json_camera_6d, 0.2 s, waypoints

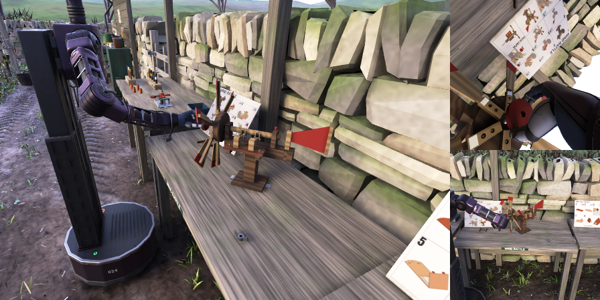R -89 -114 1088, 92 20 -35, 40 -40 83, 48, tips 12 9 105, 20 69 105, 5 70 105, -8 35 47, -18 35 43. Base. Camera 617, 3 -90 -44
{"arm": {"position": [-0.089, -0.114, 1.088], "rotation": [-0.028, 0.896, 0.444, 0.398, -0.398, 0.827], "gripper": 0.048, "thumb": [0.012, 0.009, 0.105], "index": [0.020, 0.069, 0.105], "middle": [0.005, 0.070, 0.105], "ring": [-0.008, 0.035, 0.047], "little": [-0.018, 0.035, 0.043]}, "base": [0.000, 0.000, 0.000]}

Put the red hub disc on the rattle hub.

{"arm": {"position": [-0.080, -0.111, 1.085], "rotation": [-0.014, 0.895, 0.445, 0.398, -0.404, 0.824], "gripper": 0.033, "thumb": [0.013, 0.033, 0.101], "index": [0.019, 0.057, 0.104], "middle": [0.005, 0.058, 0.103], "ring": [-0.008, 0.035, 0.047], "little": [-0.018, 0.035, 0.043]}, "base": [0.000, 0.000, 0.000]}
